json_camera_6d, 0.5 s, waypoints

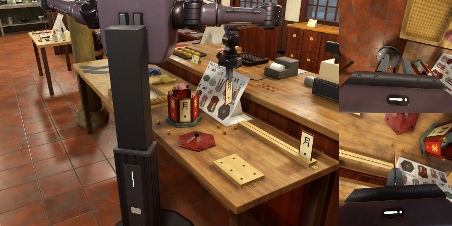R 311 -173 1644, 4 91 41, -76 -24 61, 2. L -342 -342 1811, 4 91 41, 82 -27 51, 36. Base. Camera 826, -4 -91 -41
{"right": {"position": [0.311, -0.173, 1.644], "rotation": [-0.652, 0.339, -0.679, -0.757, -0.241, 0.607], "gripper": 0.002}, "left": {"position": [-0.342, -0.342, 1.811], "rotation": [-0.571, -0.316, 0.758, 0.820, -0.265, 0.507], "gripper": 0.036}, "base": [0.000, 0.000, 0.000]}

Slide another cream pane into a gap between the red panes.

{"right": {"position": [0.231, -0.236, 1.704], "rotation": [-0.125, 0.418, -0.900, -0.991, -0.017, 0.130], "gripper": 0.000}, "left": {"position": [-0.342, -0.342, 1.811], "rotation": [-0.571, -0.315, 0.758, 0.820, -0.266, 0.507], "gripper": 0.036}, "base": [0.000, 0.000, 0.000]}
